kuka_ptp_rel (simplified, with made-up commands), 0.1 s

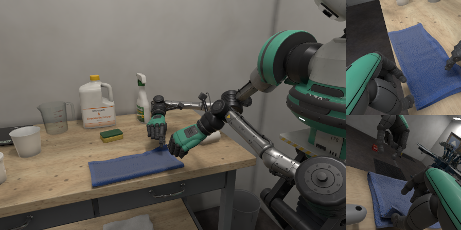R joints 9 42 16 69 103 -97 -83, 402 -395 44, 6 48 -87, 38 80 47, 25, tips 15 20 124, 15 75 126, 7 44 74, -10 40 66, -21 39 60. L joints 50 -5 -79 91 9 -78 99, 383 -257 83, 3 -46 -89, -100 -5 0, 14, tips 15 -26 124, 15 -67 125, 7 -43 74, -10 -40 66, -21 -40 60. Torso joints 360. Camera 624 416 469, -30 -90 -33, -95 31 -1

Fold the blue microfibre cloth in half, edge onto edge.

R: PTP_REL {A1 -0.04, A2 0.01, A3 0.02, A4 -0.19, A5 -0.01, A6 -0.05, A7 -0.20}
R: GRIP(19.6)
R: SET_index({index_x 0.0, index_y -1.1, index_z 0.0})
L: GRIP(14.7)
